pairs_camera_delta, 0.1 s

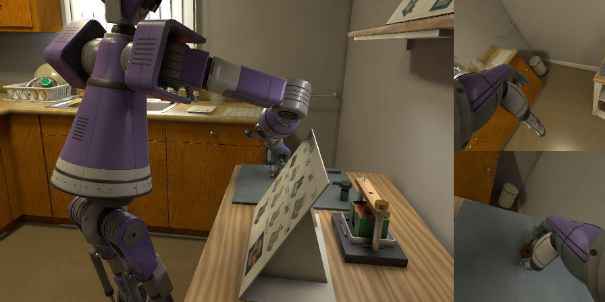R 186 81 1369, -3 96 29, 60 -21 77, 37, tips 15 21 125, 24 73 125, 6 73 126, -10 40 66. L -186 -218 1524, -2 96 29, -62 22 -76, 96, tips 15 12 123, 21 -106 124, 4 -106 125, -13 -107 122. Base. Camera 1356, 2 -96 -29

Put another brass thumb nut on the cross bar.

R: rotation rx=+0.1 ry=+0.1 rz=-0.1 grip=+1 thumb thumb_x=+0 thumb_y=-1 thumb_z=+0 index index_x=+0 index_y=+0 index_z=+1 middle middle_x=+0 middle_y=+0 middle_z=+0 ring ring_x=+0 ring_y=+0 ring_z=+0 | L: position x=+0 y=-1 z=+0 rotation rx=+0.1 ry=+0.0 rz=-0.1 | base forward=+0 left=+0 turn_left=+0.0
